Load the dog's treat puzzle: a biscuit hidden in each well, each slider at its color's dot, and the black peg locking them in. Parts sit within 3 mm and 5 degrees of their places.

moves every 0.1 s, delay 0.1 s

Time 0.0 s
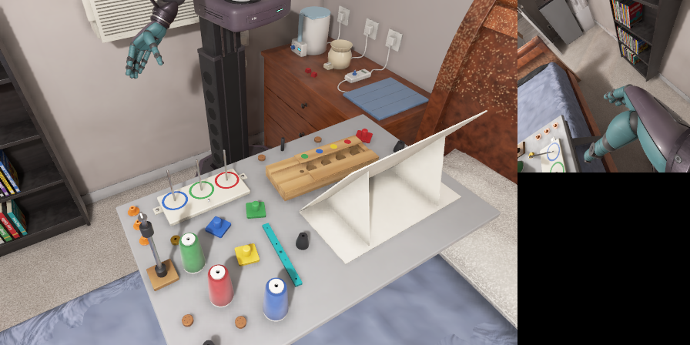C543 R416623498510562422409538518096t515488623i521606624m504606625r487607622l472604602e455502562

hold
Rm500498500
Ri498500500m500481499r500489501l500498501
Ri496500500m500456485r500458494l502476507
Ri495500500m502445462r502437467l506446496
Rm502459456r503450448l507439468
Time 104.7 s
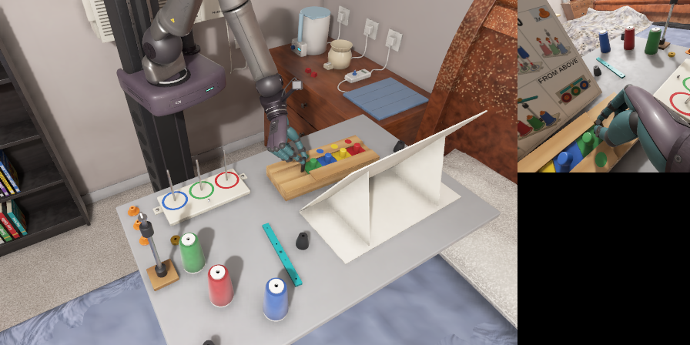C543 R530668443564572474453511412004t515529624i517551625m506545563r490543556l478542551e476549481

hold
hold
hold
R499497500
R499494500
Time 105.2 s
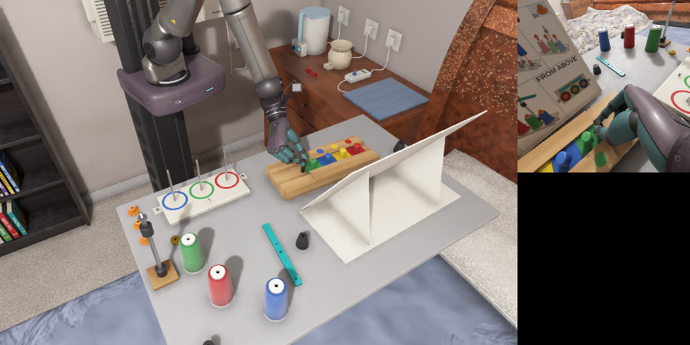C543 R530669443564572474453511413004t515529624i517551625m506545563r490543556l478542551e477549481

R499490500t503515496i502487495
R498488500
R498488500
R499489500
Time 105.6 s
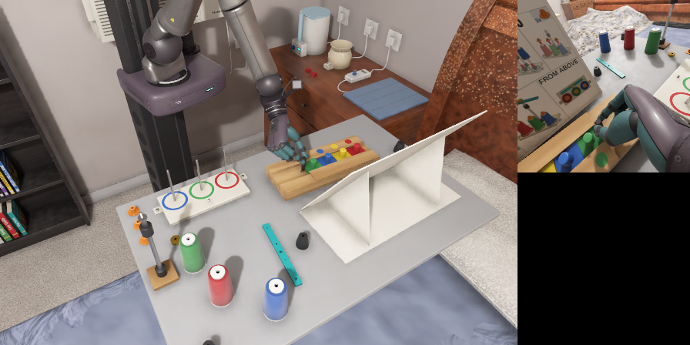C543 R530666443564572474453511412003t516530624i517552626m506545563r490543556l478542551e474547482

R499492500
hold
hold
hold
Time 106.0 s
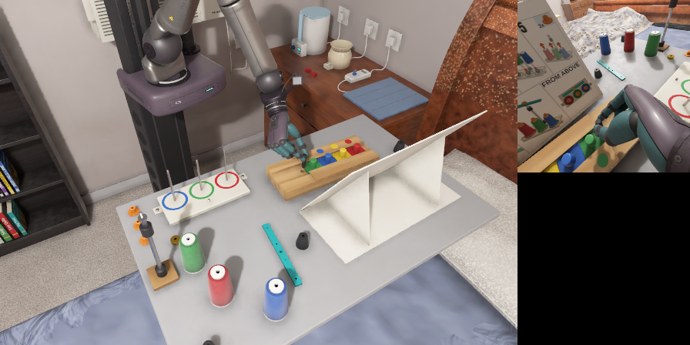C543 R530664443564572474453511412003t516530624i517552626m506545563r490543556l478542551e473546483

hold
R498501501497500501500
R498502501495500502500
R499505502494500503500
R499507501495500502500t501513496i503485494
R499509501
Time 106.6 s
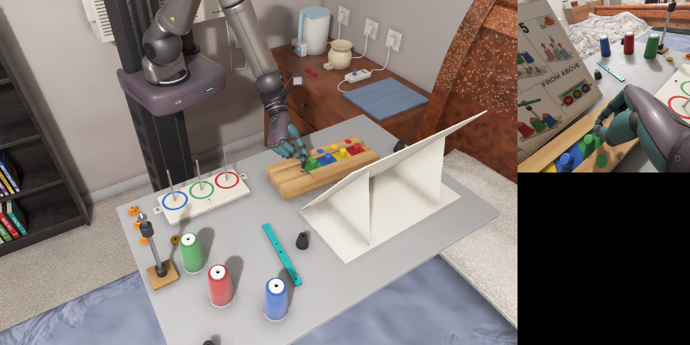C543 R530665443563572471453506412003t516530624i517552626m506545563r490543556l478542551e476548483

R499509501
R499508501499500500500
R499507500
hold
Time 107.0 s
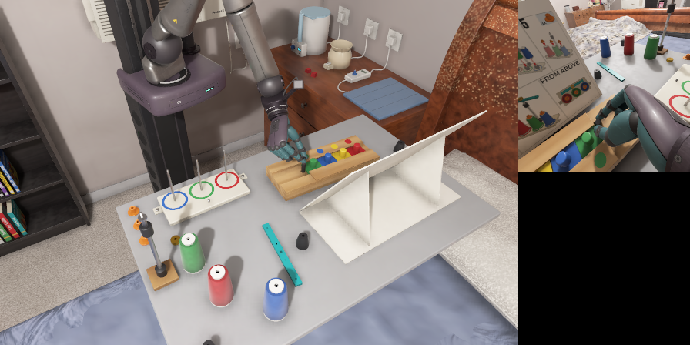C543 R530668443562572469453503412003t515530624i520551626m506545563r490543556l478542551e479550483

Rt503514496
hold
hold
R499498500
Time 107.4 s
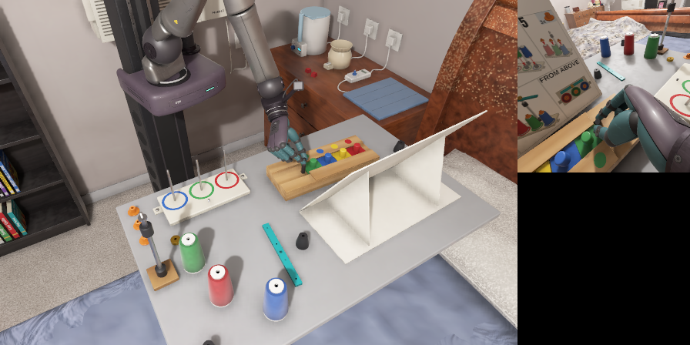C543 R530669443562572469453503412003t516529624i521550626m506545563r490543556l478542551e479551482

R498495500
R498491500
R498487500t504515496
R499486501
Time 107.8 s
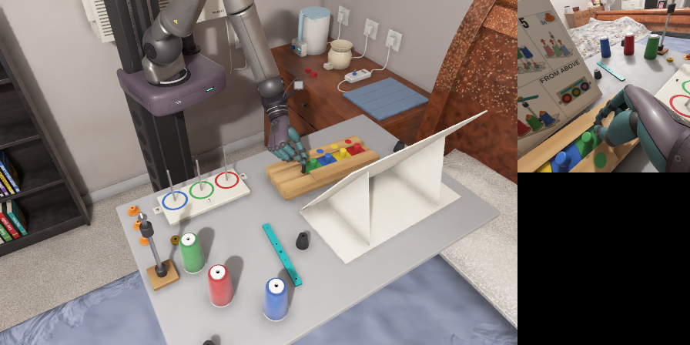C543 R530667443562572469453503412003t516530624i521551626m506545563r490543556l478542551e478549483

R499488501
R499492500
hold
hold
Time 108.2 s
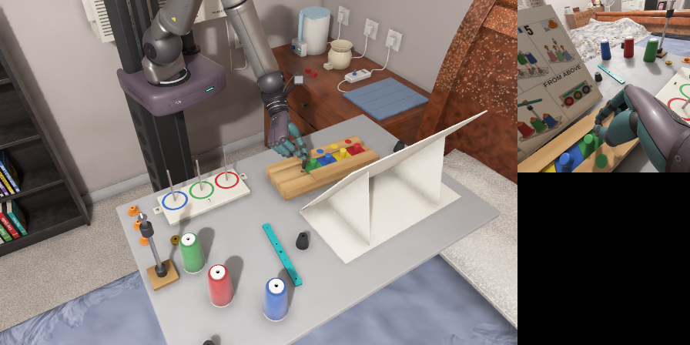C543 R530664443562572469453503412003t516530624i521551626m506545563r490543556l478542551e475547484

hold
R499498500502500500500
R498498500504500500500t505514496
R498497499508500500500
R497498499510500501500
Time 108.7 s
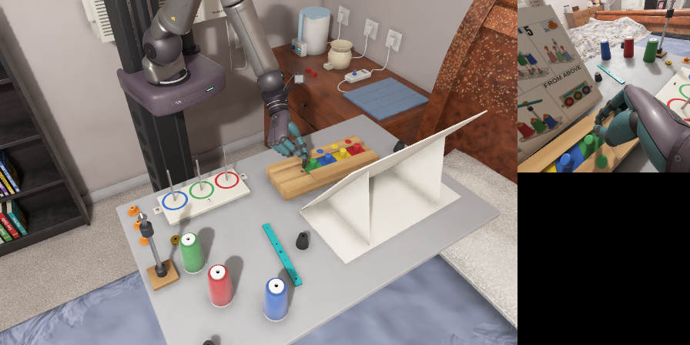C543 R530663443562573471453505412003t518530624i521551626m506545563r490543556l478542551e474546484

R497498499510500500500
R498499499509500500500
R499499500
R499499500
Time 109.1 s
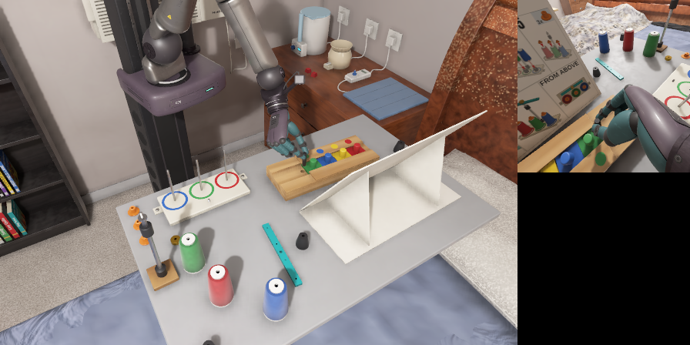C543 R529663443562576479452514413004t519529624i520551626m506545563r490543556l478542551e470543484

hold
hold
hold
R498502500497500502500
R498505501494500504500
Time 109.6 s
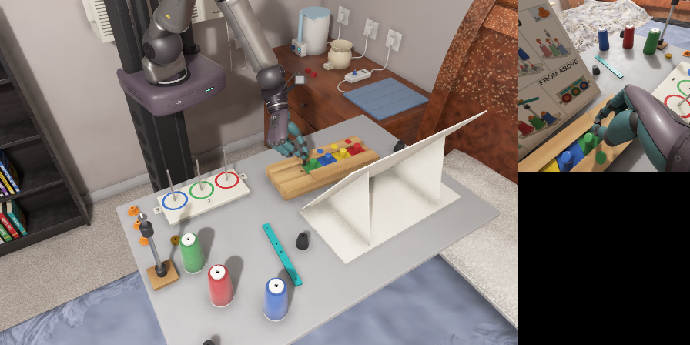C543 R529663443562576480452515413004t519529624i520551626m506545563r490543556l478542551e470543484

R499508501491500505500
R499510502490500505500
R499510501t501515495
R499510501495500502500
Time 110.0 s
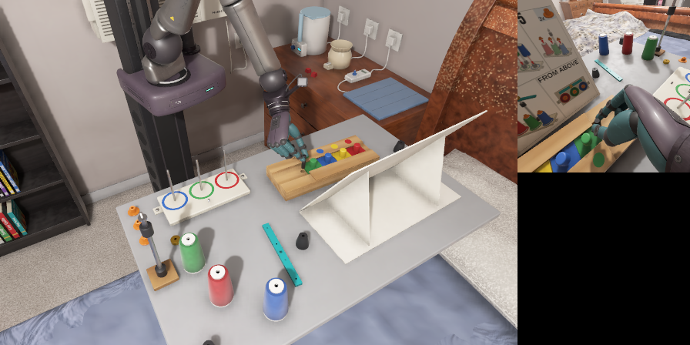C543 R529666443557577472452504412003t519529624i520551626m506545563r490543556l478542551e476547484

R499509500
R499508500
hold
hold
